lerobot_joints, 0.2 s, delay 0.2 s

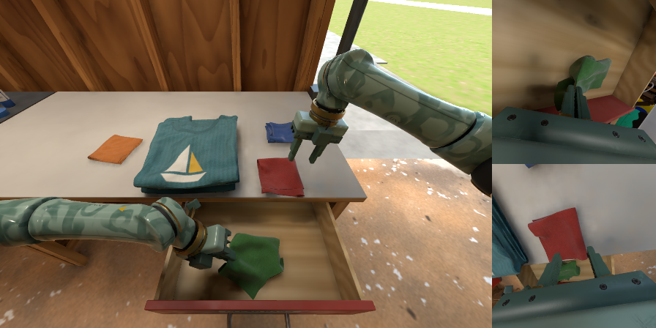R joints 95 36 -70 96 130 -121 -79, 549 -153 916, 0 15 -99, -1 -99 -15, 49. L joints 78 44 -94 134 78 -66 -71, 346 42 767, 0 -52 -86, -1 -86 52, 3. Torso joints 207. Base. Head 0 46. Camera 207 0 1241, 70 0 -72, 0 -100 0
{"right_j1.pos": 95.0, "right_j2.pos": 36.2, "right_j3.pos": -69.9, "right_j4.pos": 96.2, "right_j5.pos": 129.6, "right_j6.pos": -121.1, "right_j7.pos": -79.3, "right_grip.pos": 44, "left_j1.pos": 77.9, "left_j2.pos": 43.8, "left_j3.pos": -93.9, "left_j4.pos": 133.8, "left_j5.pos": 78.2, "left_j6.pos": -66.3, "left_j7.pos": -70.9, "left_grip.pos": 2, "t1.pos": 206.9, "forward.pos": 0.0, "left.pos": 0.0, "turn_left.pos": 0.0, "pan.pos": 0.0, "tilt.pos": 45.7}

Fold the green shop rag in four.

{"right_j1.pos": 95.0, "right_j2.pos": 36.2, "right_j3.pos": -69.9, "right_j4.pos": 96.2, "right_j5.pos": 129.6, "right_j6.pos": -121.1, "right_j7.pos": -79.3, "right_grip.pos": 44, "left_j1.pos": 77.6, "left_j2.pos": 43.8, "left_j3.pos": -96.7, "left_j4.pos": 131.9, "left_j5.pos": 77.8, "left_j6.pos": -70.1, "left_j7.pos": -70.0, "left_grip.pos": 4, "t1.pos": 206.9, "forward.pos": -0.1, "left.pos": 0.0, "turn_left.pos": 0.0, "pan.pos": 0.0, "tilt.pos": 45.7}
